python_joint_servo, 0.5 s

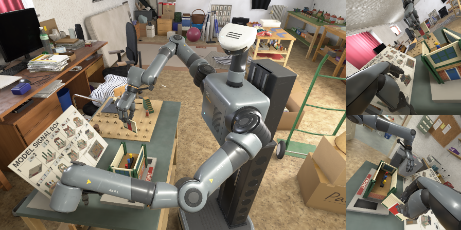R joints 97 97 -94 138 91 -39 17, 490 -156 239, 2 2 -100, 69 73 2, 1, tips 17 36 123, 24 54 125, 6 53 125, -13 42 57. L joints 54 33 -21 63 93 -82 -61, 683 127 154, 3 -27 -96, -13 95 -27, 96, tips 17 13 122, 29 -106 123, 6 -107 125, -18 -107 121. Torso joints 619. Base. Camera 475 682 829, -20 -80 -57, -97 23 1
right.servo_j([1.686, 1.690, -1.637, 2.411, 1.589, -0.679, 0.298])
right.gripper.move(0.001)
right.move_thumb(0.017, 0.036, 0.123)
right.move_index(0.024, 0.054, 0.125)
right.move_middle(0.006, 0.053, 0.125)
right.move_ring(-0.013, 0.042, 0.057)
left.servo_j([0.948, 0.570, -0.374, 1.101, 1.615, -1.424, -1.060])
left.gripper.move(0.096)
left.move_thumb(0.017, 0.013, 0.122)
left.move_index(0.029, -0.106, 0.123)
left.move_middle(0.006, -0.107, 0.125)
left.move_ring(-0.018, -0.107, 0.121)
torso.move(0.619)
base.move(0.000, 0.000, 0.000)

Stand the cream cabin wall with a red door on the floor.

right.servo_j([1.697, 1.455, -1.515, 2.278, 1.894, -0.722, -0.065])
right.gripper.move(0.000)
right.move_thumb(0.018, 0.043, 0.121)
right.move_index(0.024, 0.051, 0.124)
right.move_middle(0.006, 0.050, 0.123)
right.move_ring(-0.013, 0.043, 0.056)
